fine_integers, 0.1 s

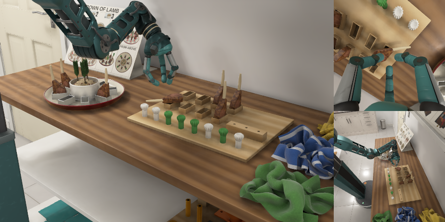R 547 32 968, 1 -18 -98, -11 98 -18, 29, tips 0 -24 151, 20 11 151, -20 11 151. Base. Camera -402 -833 1415, 68 61 -40, 66 -75 -1
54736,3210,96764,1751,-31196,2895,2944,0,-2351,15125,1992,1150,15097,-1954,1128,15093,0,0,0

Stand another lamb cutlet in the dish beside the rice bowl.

53145,3920,96790,5058,-31455,7638,2695,0,-2051,15047,1645,930,14974,-1607,909,14973,11,-1,-1
